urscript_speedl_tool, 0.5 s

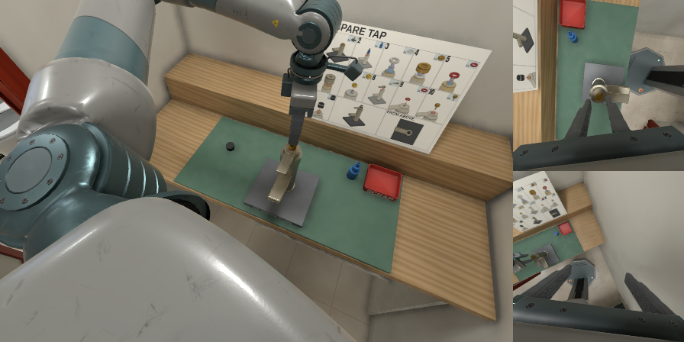R 416 -58 93, 12 99 -7, 54 -12 -83, 128. L 95 446 418, -1 100 0, -16 0 -99, 35. Base. Head 44 56. Camera 718, 0 83 56, 100 0 0

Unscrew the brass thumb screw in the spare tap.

speedl(in_tool([-0.001, -0.002, -0.001, 0.00, 0.00, 0.00]), a=5) # right
rq_move(0) # right
speedl(in_tool([0.000, 0.000, 0.014, 0.00, 0.00, 0.00]), a=5) # left
rq_move(185) # left
set_base([0.000, 0.000, 0.000])
set_head([0.00, 0.00])
